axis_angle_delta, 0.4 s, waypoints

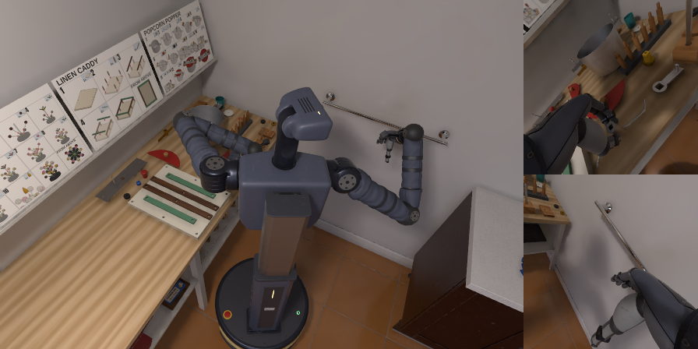R 330 -500 1119, 0 0 -100, 100 0 0, 96, tips 15 -12 123, 21 106 124, 4 106 125, -13 107 122, -28 104 102. L 409 139 923, 0 0 -100, -73 -68 0, 13, tips 15 -29 124, 24 -58 125, 6 -56 125, -10 -41 57, -21 -41 52. Base. Camera -671 157 2090, 66 -8 -75, -5 -100 7

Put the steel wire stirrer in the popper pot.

right position: 0.0 0.0 0.0
left position: 5.3 3.3 6.9; rotation: 0.04 -0.04 1.00 4.7; gripper: 0.0; thumb: 0.2 -2.4 -0.8; index: -0.3 1.2 -0.5; middle: -0.1 1.2 -0.6; ring: -0.1 -0.1 -0.1; little: 0.0 0.0 0.0
base: 0.0 0.0 0.0
